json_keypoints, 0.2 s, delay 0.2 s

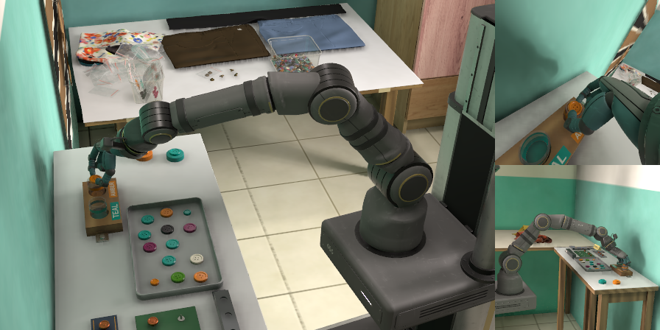R 632 -204 49, 47 7 -88, 16 -99 0, 11, tips 15 22 91, 14 54 92, 5 37 56. Base. Camera 758 931 847, -30 -76 -57, -93 37 0
{"arm": {"points": [575.0, -213.2, 154.2, 629.5, -189.1, 48.9, 634.4, -219.4, 48.9], "thumb": [14.7, 21.9, 91.2], "index": [14.5, 53.9, 92.4], "middle": [5.1, 36.7, 56.0]}, "base": [0.0, 0.0, 0.000]}

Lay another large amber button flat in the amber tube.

{"arm": {"points": [575.1, -213.3, 153.0, 630.3, -194.6, 47.6, 633.5, -214.3, 47.7], "thumb": [15.1, 23.9, 90.2], "index": [15.1, 51.4, 91.3], "middle": [5.2, 36.7, 55.1]}}
